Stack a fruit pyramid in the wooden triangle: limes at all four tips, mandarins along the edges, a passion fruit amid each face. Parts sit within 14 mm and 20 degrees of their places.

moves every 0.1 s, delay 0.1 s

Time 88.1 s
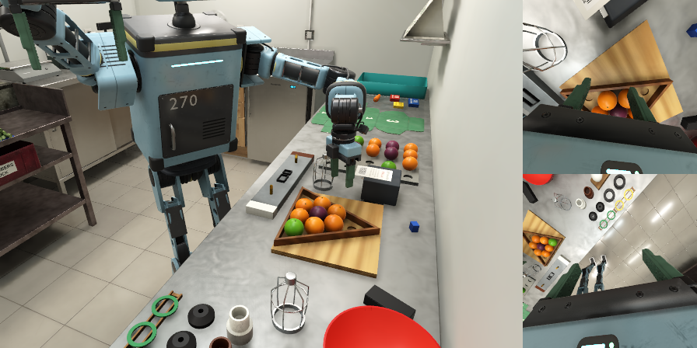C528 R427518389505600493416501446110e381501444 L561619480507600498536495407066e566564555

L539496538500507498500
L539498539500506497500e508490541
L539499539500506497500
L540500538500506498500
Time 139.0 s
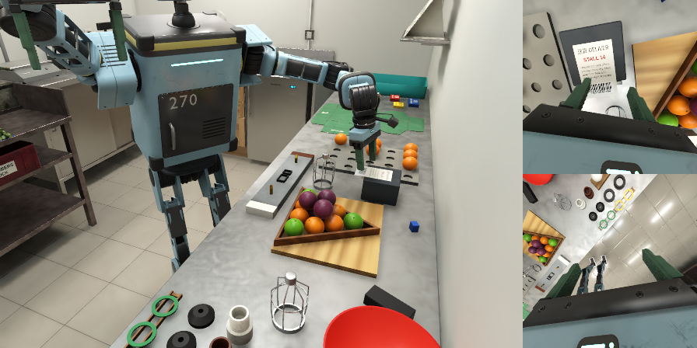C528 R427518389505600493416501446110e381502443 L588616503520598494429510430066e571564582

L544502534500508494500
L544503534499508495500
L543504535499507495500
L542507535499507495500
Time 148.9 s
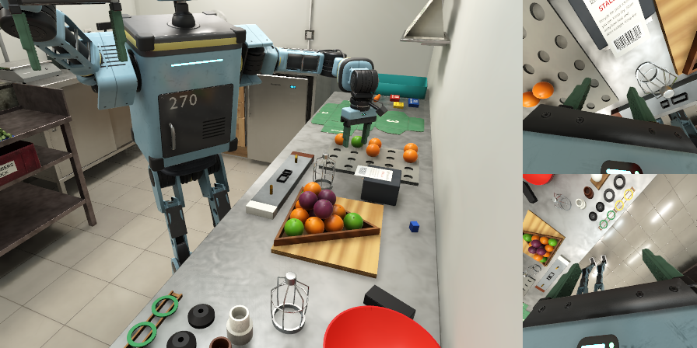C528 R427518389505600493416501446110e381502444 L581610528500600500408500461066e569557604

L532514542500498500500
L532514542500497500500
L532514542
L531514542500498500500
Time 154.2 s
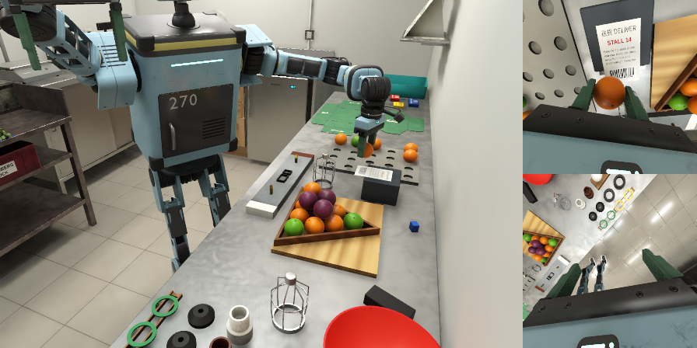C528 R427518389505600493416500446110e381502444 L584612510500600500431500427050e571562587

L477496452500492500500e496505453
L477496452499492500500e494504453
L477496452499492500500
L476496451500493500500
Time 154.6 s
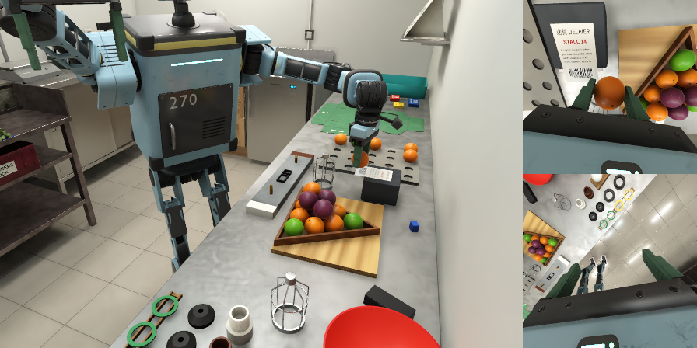C528 R427518389505600493416500446110e381502443 L573610486499600500442500419050e568564562

L476495451500493500500
L477497452500493500500
L477497452499493499500
L478499454499494499500
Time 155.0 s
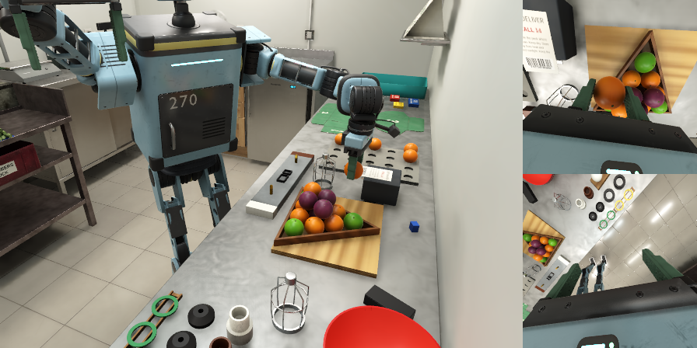C528 R427518389505600493416500446110e381501444 L564609468499600500450500413050e562564546

L481503460500495500500
L485507468500496500500
L489507478
L494504487499499500500
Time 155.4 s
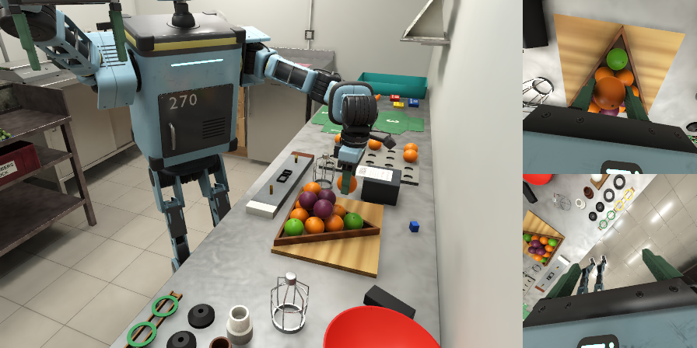C528 R427518389505600493416501446110e381502444 L556611451499600500456500410050e550563527

L498502495499499500500
hold
hold
hold
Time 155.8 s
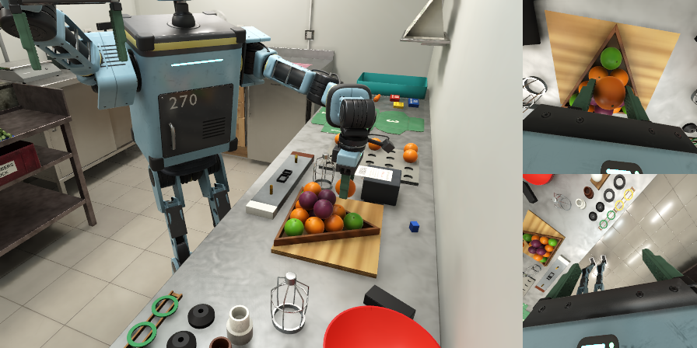C528 R427518389505600493416501446110e381501444 L555612450499600500457499410050e549563526

L500505500
L500511500e499501500
L500520500e498505500
L500525500e497510500
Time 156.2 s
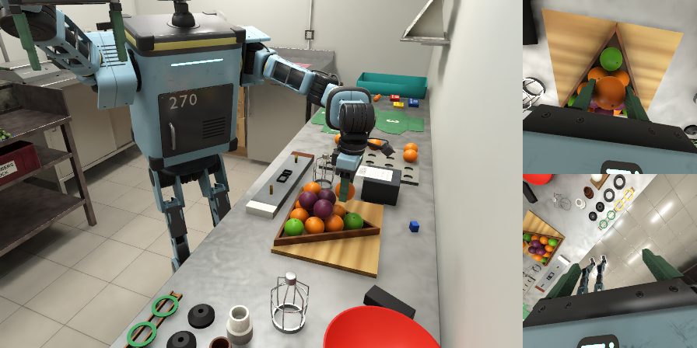C528 R427518389505600493416501446110e381501444 L555615449499600500457499410050e549564526

L499526501501500500500e497513500
L499520501e498509500
L499514500
L500508500500500499516
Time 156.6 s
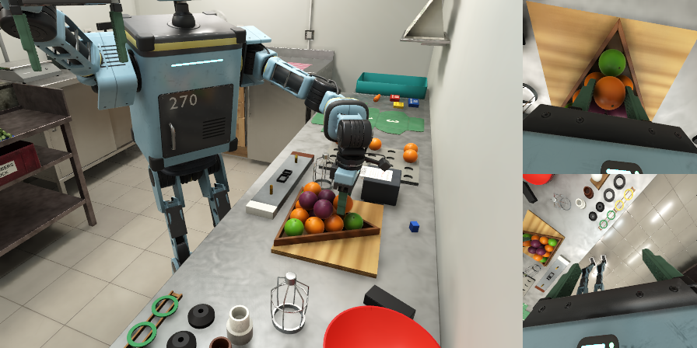C528 R427518389505600493416501446110e381502443 L555625450500600501457500410050e547568526

L500504500
L500502500
hold
hold
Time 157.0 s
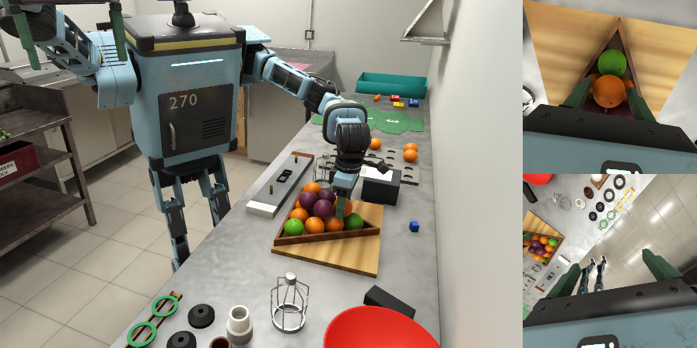C528 R427518389505600493416501446110e381501444 L555627450500600501457501410066e547569526

hold
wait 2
L500494500
L500487500
L501474501499499500500
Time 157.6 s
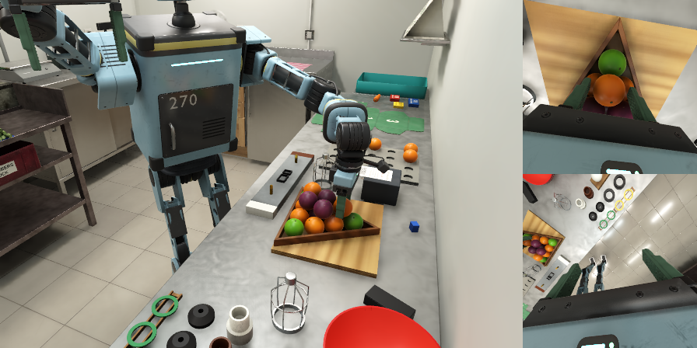C528 R427518389505600493416501446110e381502444 L555624450500600501457501410066e547568526

L503467504
L514473517499497499500
L526486532499494498500
L533497541498493498500
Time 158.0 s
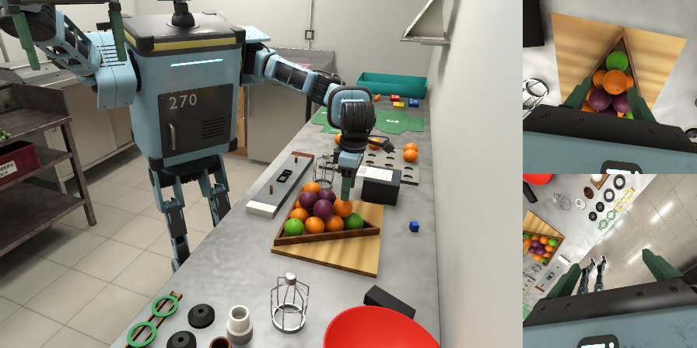C528 R427518389505600493416501446110e381501444 L559613455502600499460500408066e552565529

L534502542497493498500e527502546
L533503542497492497500
L533503542497492497500
L533503541497492497500
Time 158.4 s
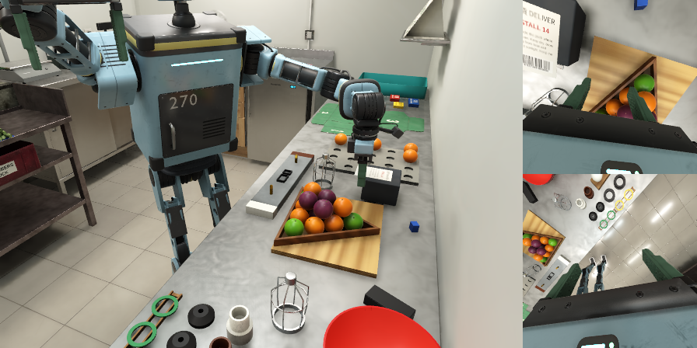C528 R427518389505600493416501446110e381501444 L573614473506600495471497404066e563566549

L534504542497492497500
L534504542497491497500
L534503542497491497500e507494543
L534503542497491497500e505492542
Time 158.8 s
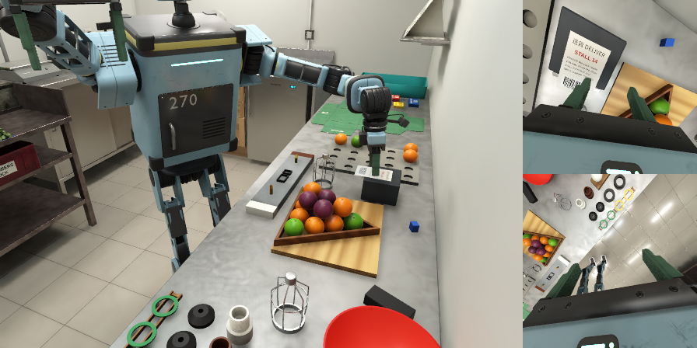C528 R427518389505600493416501446110e381501444 L590615493513599491485493401066e570566573

L534503542497491497500
L533505542497491497500
L534503541496491496500
L534503542496491496500
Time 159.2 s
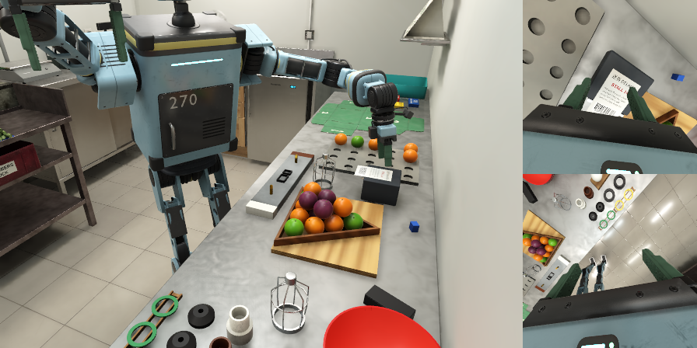C528 R427518389505600493416501446110e381501444 L605617511519597488498488401066e570563591

L534505543497491497500
L534506542497491497500
L534507542497491497500
L534507542497492497500
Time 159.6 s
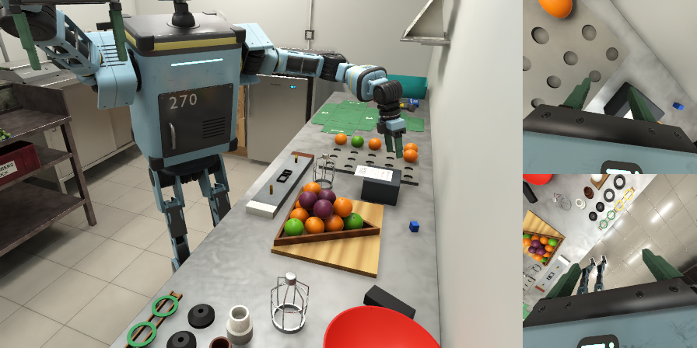C528 R427518389505600493416501446110e381501444 L618619527525596486509484402066e569560601

L534507542497492497500
L533507542497492497500
L532508541498493497500
L527509535498494497500
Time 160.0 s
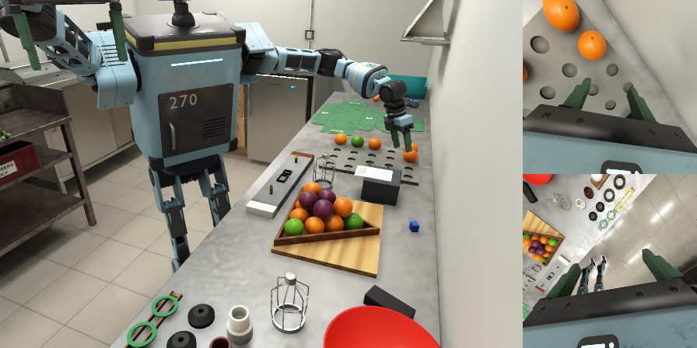C528 R427518389505600493416501446110e381501444 L632622546531594485520479404066e567557610

L522510528498495498500
L515508519
L509505511500499499500
L504502505
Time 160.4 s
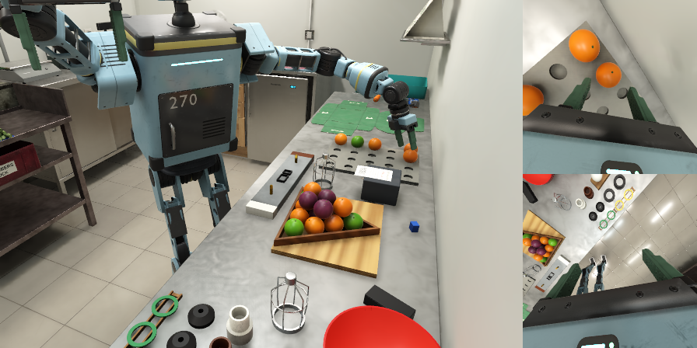C528 R427518389505600493416501446110e381501444 L641625557534593485524476406066e566557613

hold
hold
hold
L501504499
L503509499500500500497
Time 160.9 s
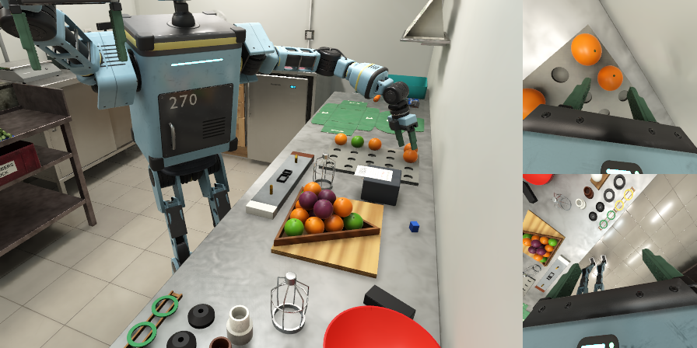C528 R427518389505600493416501446110e381501444 L642626557534593485525476406066e566557613

L507516498
L509520497500500500497e504509486
L509521496
L508517497499500500497
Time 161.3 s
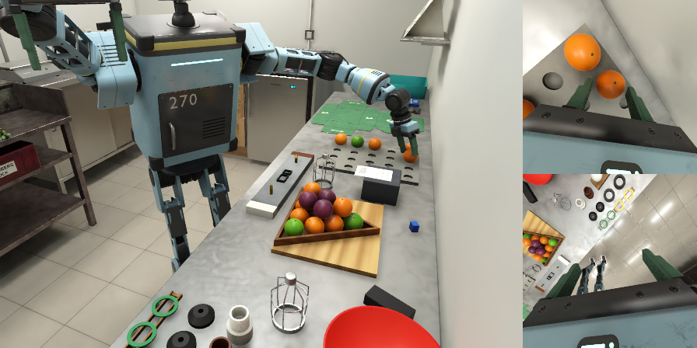C528 R427518389505600493416501446110e381501444 L645634556534593485525476406060e567561607

L505513499500500500500
L503507499
hold
L501504499
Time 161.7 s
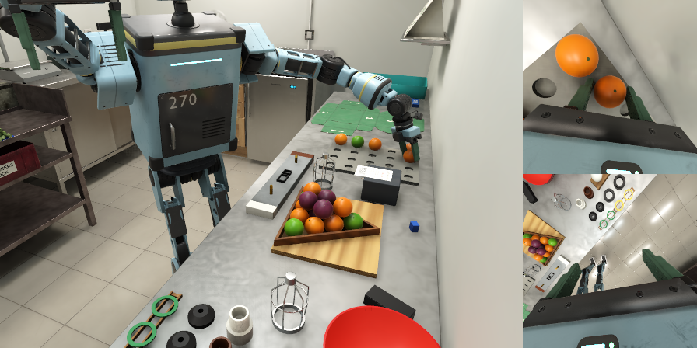C528 R426518389505600493416501446110e381501444 L646637556534593486525476406057e567563605

hold
L501503499499500500492
hold
L501504500499500500492
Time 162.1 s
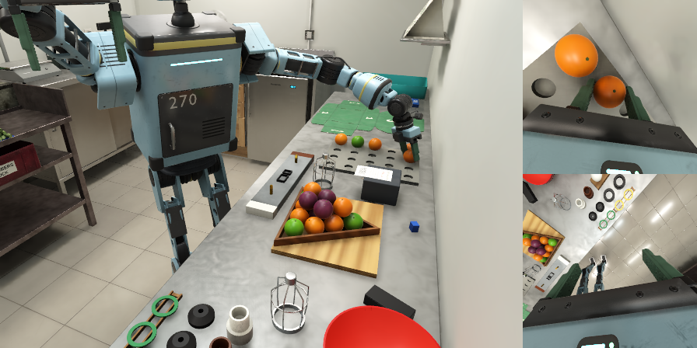C528 R427518389505600493416501446110e381501444 L647637555534593485525476406053e567563604

hold
hold
hold
L501497500501500500492
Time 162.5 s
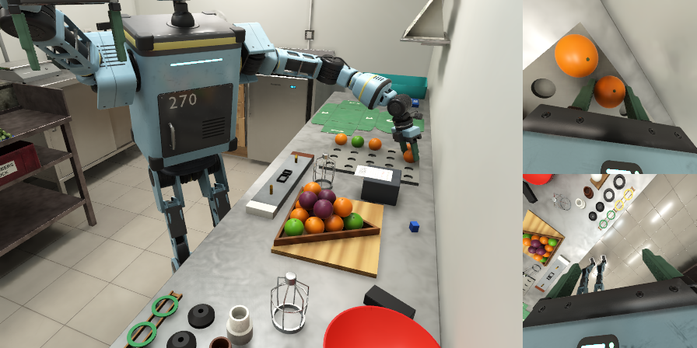C528 R427518389505600493416501446110e381501444 L647637555534593485525475406050e567563605

L501489500
L501473499
L498462498
L488461490500499501500
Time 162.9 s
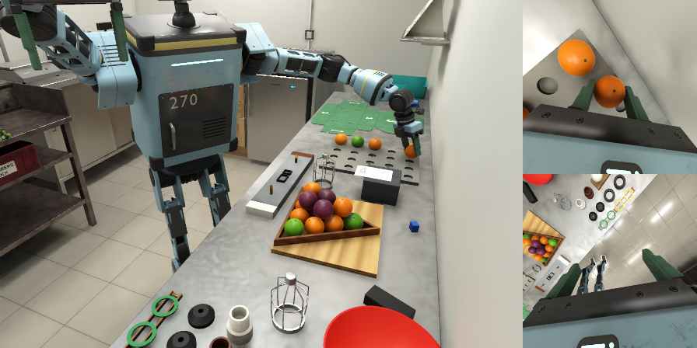C528 R427518389505600493416500446110e381501444 L647629555534593485525476406050e567561606

L477468479500498503500
L468480469501498503500
L463490464501498503500
L460494462501497504500
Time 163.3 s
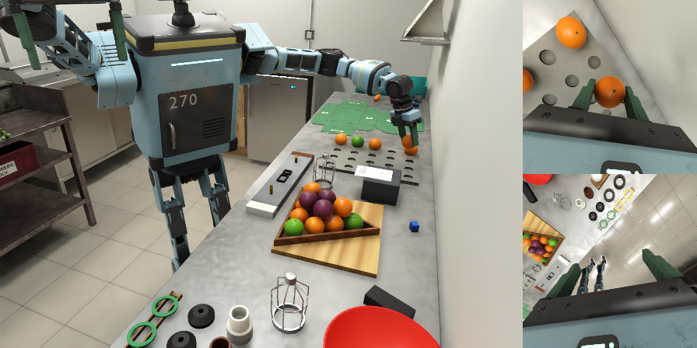C528 R427518389505600493416501446110e381501444 L636618545532594487528478407050e567557609

L459494462501497504500
L459494462501498504500e505503484
L460494462501498504500e505503481
L459494462501497504500
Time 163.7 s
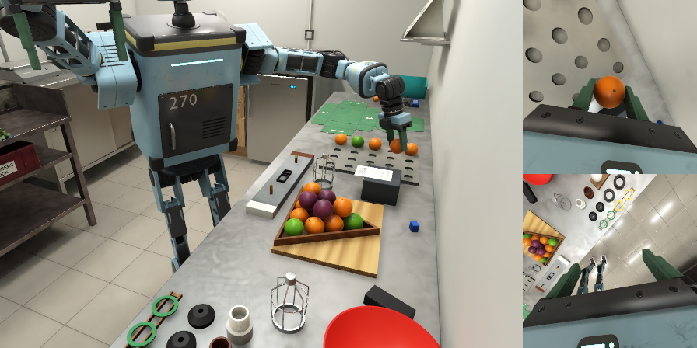C528 R427518389505600493416500446110e381502443 L616615527526596490533481408050e569559601

L459494462501497504500
L459497462501497504500
L460497462501497504500
L459498462501497504500
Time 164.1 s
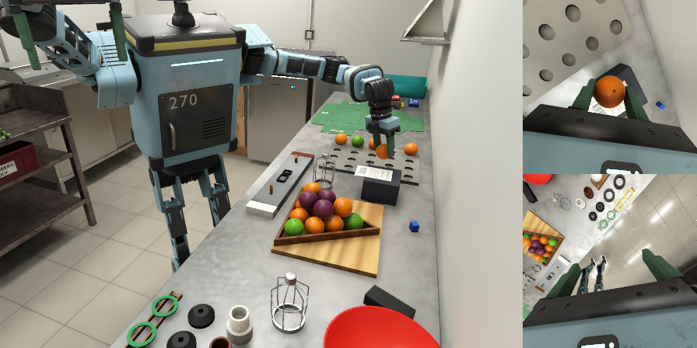C528 R427518389505600493416501446110e381501444 L599613511521597493539485409050e570563589

L459498462501497504500e500506464
L460497462501498504500e499505462
L460497462501498504500e497506461
L459499463501497504500e494507459
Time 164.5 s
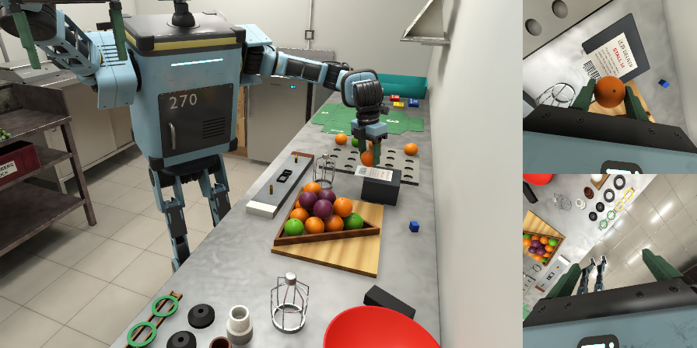C528 R427518389505600493416501446110e381501444 L583612496516599495542488410050e570565577

L459497462501497504500e492505459
L459497462501497504500
L459499463501497504500
L460496462500498503500
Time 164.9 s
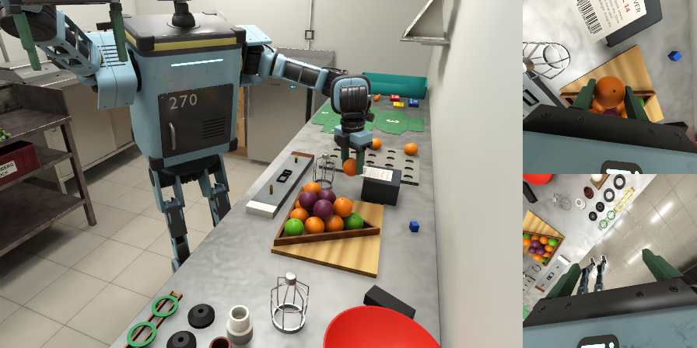C528 R427518389505600493416500446110e381502444 L565612480510599497547493412050e567568559

L460497462501498503500
L459498462501497504500
L459498462500497504500e476497459
L459498462500498503500e474495460
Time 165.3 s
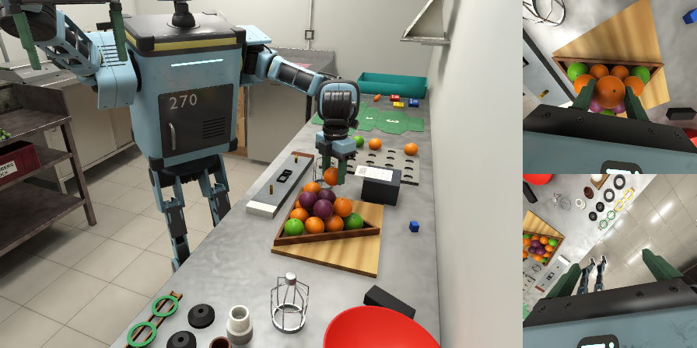C528 R427518389505600493416500446110e381501444 L545610461504600499552497414050e555569536

L461499463500498502500e471496461
L466505469501498502500e472499467
L473506474500499502500
L482507483
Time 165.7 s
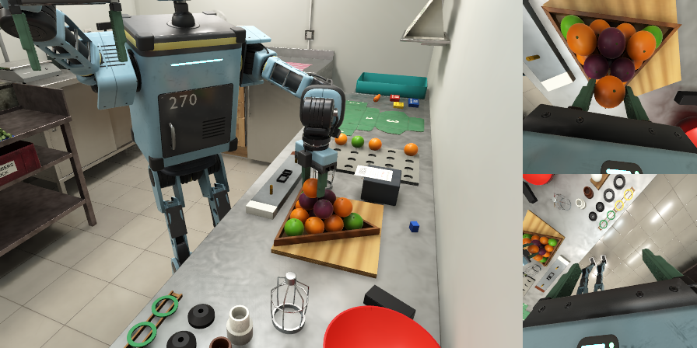C528 R427518389505600493416501446110e381501444 L531612447501600500554500416050e543567522

L489505490
L495503496
hold
L500500500
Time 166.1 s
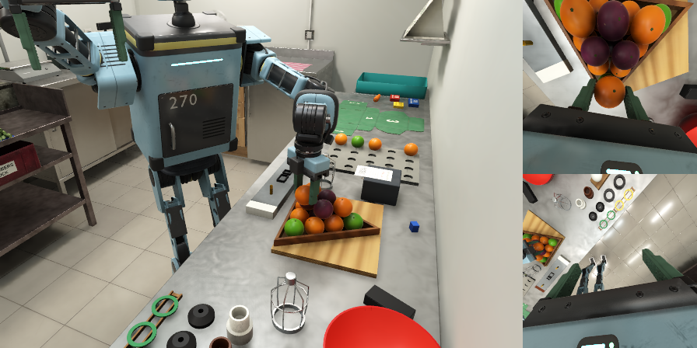C528 R427518389505600493416501446110e381501444 L527613445501600500554500416050e540568519

hold
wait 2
L500504500
L500509501500499501500
L500517502
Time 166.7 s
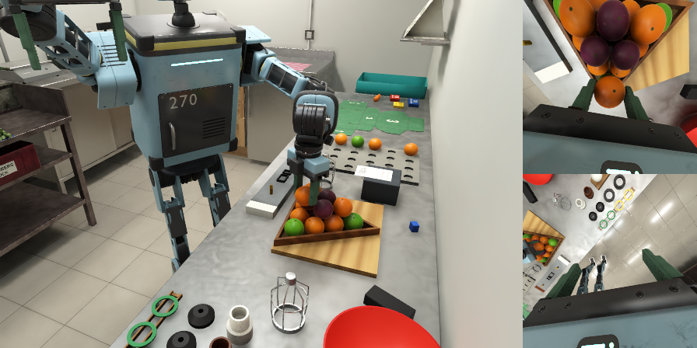C528 R427518389505600493416501446110e381501444 L527615445500600500554500416050e540569520

L500521502
L500521502
L500517501
L500512501
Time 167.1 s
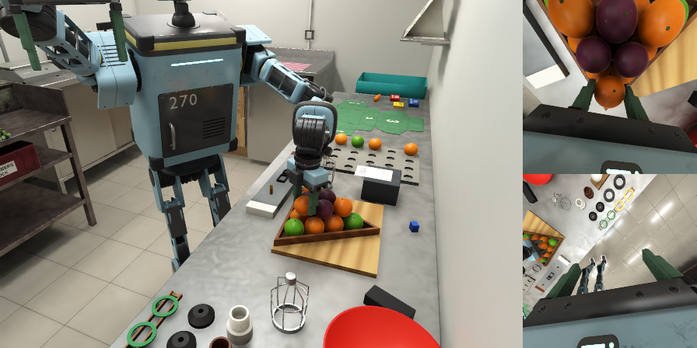C528 R427518389505600493416501446110e381501444 L528624445500600500554500416050e540573521

L499508501500500500516
L500504500
L500502500
hold
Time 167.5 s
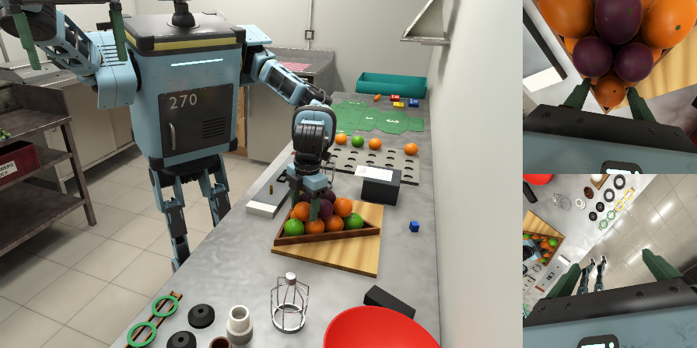C528 R427518389505600493416501446110e381501444 L527626446500600500554500416066e539574521

hold
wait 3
L500494500
L500486500
L501473501
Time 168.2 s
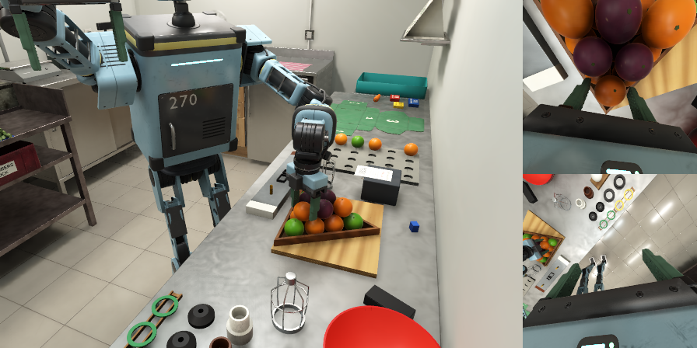C528 R427518389505600493416501446110e381501444 L527624446500600500554500416066e540574521

L503465506e510483502
L509470522501501501500e522488516
L515481539501503502500
L520490549501503502500
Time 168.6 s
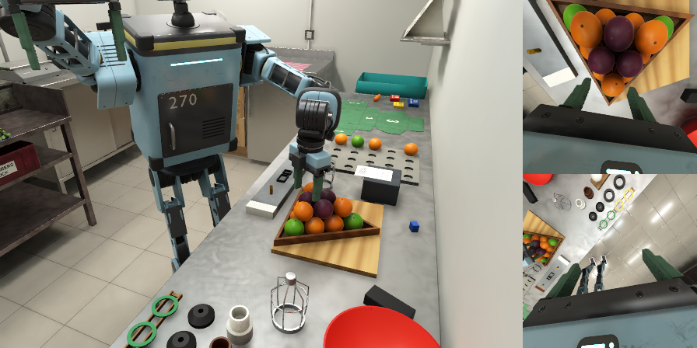C528 R427518389505600493416501446110e381502443 L531611454499600501553501415066e549569528

L521492551501503502500
L521493552501503502500e530500547
L520494552501503502500e529491550
L520494552501503502500e525488551
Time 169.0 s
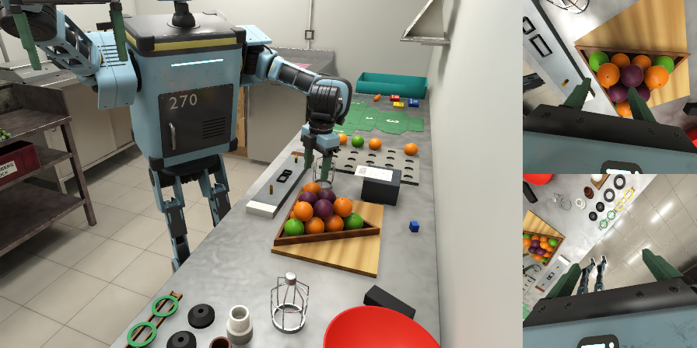C528 R427518389505600493416501446110e381502443 L540608476497600501549503413066e562569548

L520493551501504503500e520491551
L520495552501504503500
L521495552501503502500
L521495551501503502500
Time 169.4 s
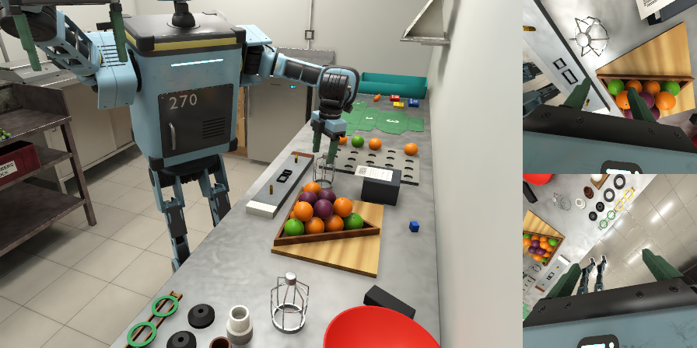C528 R427518389505600493416501446110e381502443 L549605499494600502544504410066e569566571

L520498551501504503500
L520501552501504503500
L521503551501504502500
L520507550501504502500
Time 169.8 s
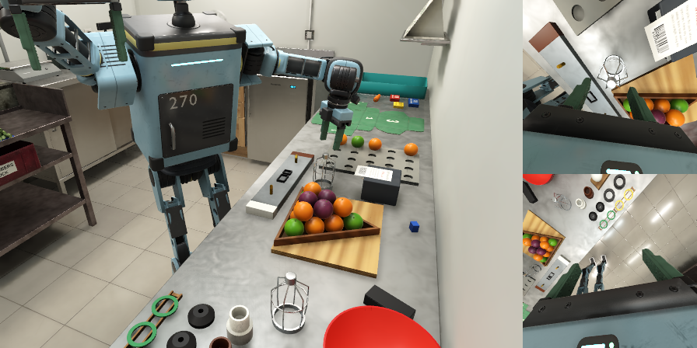C528 R427518389505600493416501446110e381502444 L556605518491600503539506408066e571562589

L520510550501504503500
L519512550501504503500
L520513551501503502500
L520513550501503502500
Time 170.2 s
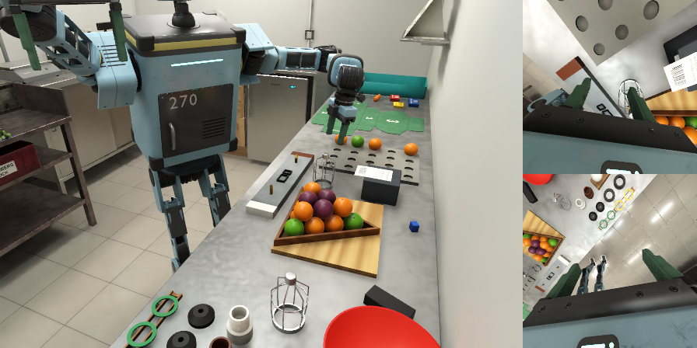C528 R427518389505600493416501446110e381502444 L566610542487599504533509406066e565552616

L520512550501504502500
L519512550501504502500
L519512550501503502500
L520512550501503502500
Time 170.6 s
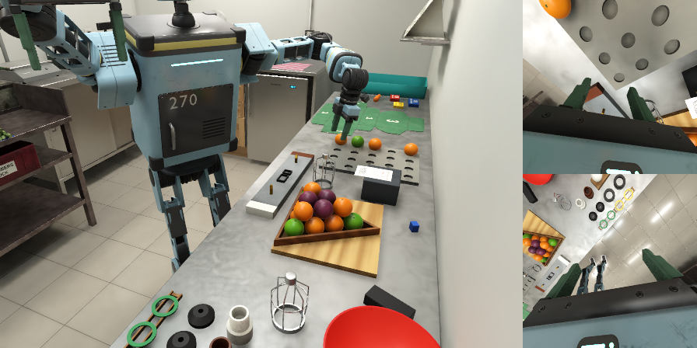C528 R427518389505600493416501446110e381502444 L574615561485599506528510405066e559543627

L520512550500503502500
L520512549500503502500e485487516
L519512548501503501500
L517512542501503501500
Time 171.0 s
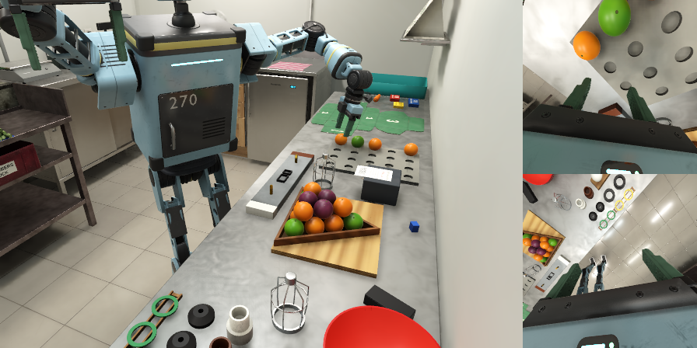C528 R427518389505600493416501446110e381501444 L582620583482598507524511403066e552535635

L513511534
L509508522
L505505513500501500500
L502503507
